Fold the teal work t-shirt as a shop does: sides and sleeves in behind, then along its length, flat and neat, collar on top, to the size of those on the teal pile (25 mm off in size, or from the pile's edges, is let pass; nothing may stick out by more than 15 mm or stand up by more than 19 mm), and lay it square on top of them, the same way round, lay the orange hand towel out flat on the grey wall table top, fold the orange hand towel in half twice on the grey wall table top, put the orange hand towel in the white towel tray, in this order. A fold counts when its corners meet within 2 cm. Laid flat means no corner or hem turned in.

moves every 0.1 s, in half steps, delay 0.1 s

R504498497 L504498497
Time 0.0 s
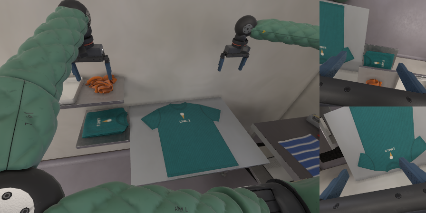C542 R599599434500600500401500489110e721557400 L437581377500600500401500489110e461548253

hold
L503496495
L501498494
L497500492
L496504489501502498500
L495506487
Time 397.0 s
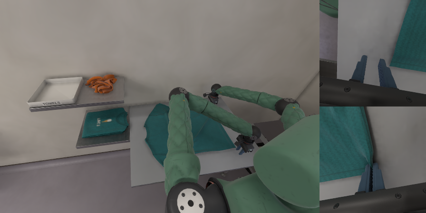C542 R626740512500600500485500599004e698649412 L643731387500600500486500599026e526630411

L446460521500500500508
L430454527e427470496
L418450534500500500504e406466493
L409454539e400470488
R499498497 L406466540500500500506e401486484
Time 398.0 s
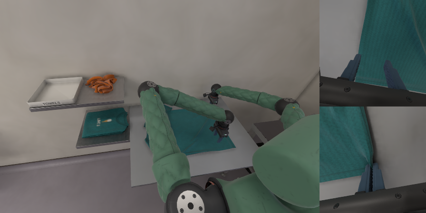C542 R626740512500600500485500599004e698649412 L600717406500600500486500599057e479618403

L396496542500500500505e411500464
L398496543e416502462
L399498541502502501505e419508462
L401498542e426506460
L401498542500500500506e427508459
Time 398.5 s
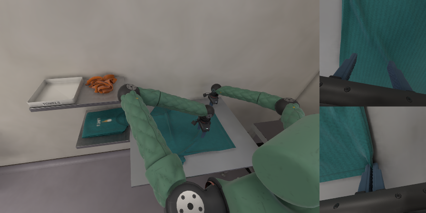C542 R626740512500600500485500599004e698648412 L574717418500600500487500599066e456617393

L400498543500500500500e434508458
L399496541499502502506e437510459
L399498541e442508459
L399496545502500501506e445506458
L399500545e450512461
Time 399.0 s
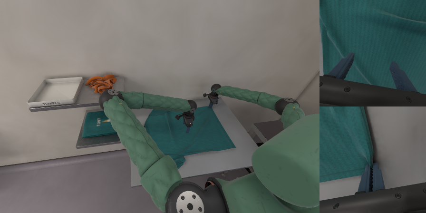C542 R626740512500600500485500599004e698649412 L548717430500600500488500599085e438617380

L403496545500502500506e460516468
L403496547e465512470
L403500547e469514472
L406504549502502501500e475514477
L408510549
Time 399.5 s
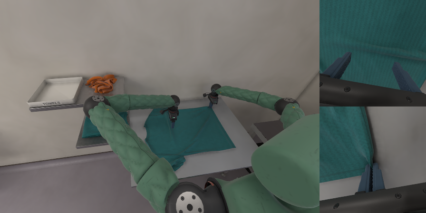C542 R626740512500600500485500599004e698649412 L522717443500600500489500599090e426618370

L407518551
L410524550500502500504
L413534548e497530501
L421542545502502501500e505530509
L441548536501502503500e512534517
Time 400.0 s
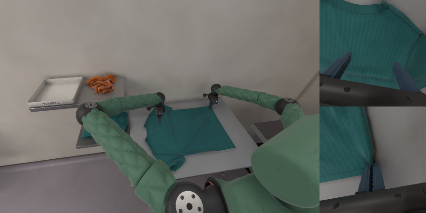C542 R626740512500600500485500599004e698649412 L498724456501600499491501600094e421624365

L461552526502502501500e515540520
L481548511e517534521
L492534503
L501518498
L503504499
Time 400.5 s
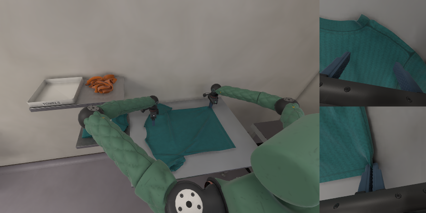C542 R626740512500600500485500599004e698648412 L490737462500600500492500600094e422629366

hold
hold
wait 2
L504496497
L505496498
hold
